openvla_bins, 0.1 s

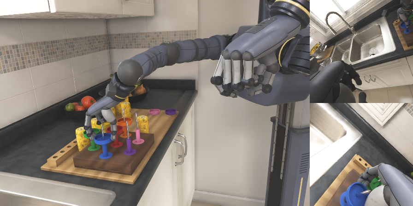R -162 101 760, 6 95 31, -97 -1 23, 49, tips 15 12 125, 24 77 126, 6 76 125, -10 42 56, -22 41 51. L 151 -7 419, 6 95 30, 99 -8 7, 6, tips 17 -32 106, 18 -63 108, 7 -43 74, -10 -40 66, -22 -39 60. Base. Camera 437, -6 -95 -31

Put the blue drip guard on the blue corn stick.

128 128 128 128 128 128 92 128 128 128 128 128 128 128 128 128 128 128 128 128 128 128 128 128 128 128 128 128 17 128 128 128 128 128 128 128 128 128 128 128 128 128 128 128 128 128 128
